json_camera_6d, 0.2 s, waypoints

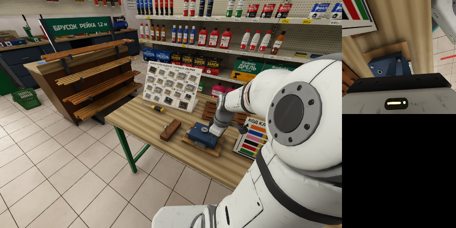R 214 131 610, 0 77 64, -67 47 -57, 15. Base. Camera 563, 0 -77 -64
{"arm": {"position": [0.214, 0.131, 0.610], "rotation": [0.741, 0.428, -0.517, -0.671, 0.475, -0.569], "gripper": 0.015}, "base": [0.000, 0.000, 0.000]}

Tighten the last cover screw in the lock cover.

{"arm": {"position": [0.214, 0.132, 0.609], "rotation": [0.978, 0.135, -0.162, -0.211, 0.625, -0.751], "gripper": 0.015}, "base": [0.000, 0.000, 0.000]}
